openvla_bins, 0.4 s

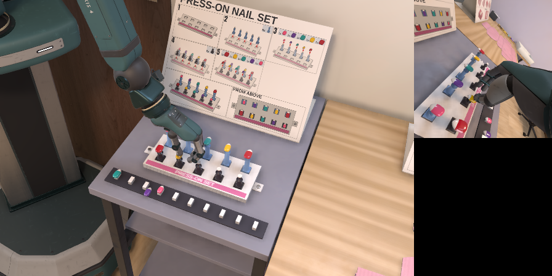R -50 36 1041, -2 70 72, 90 32 -29, 16, tips 15 32 124, 24 63 126, 7 63 125. Base. Camera 828, 2 -70 -72

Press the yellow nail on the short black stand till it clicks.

128 128 128 128 128 128 51 129 125 128 128 130 128 128 131 128 128 128 128
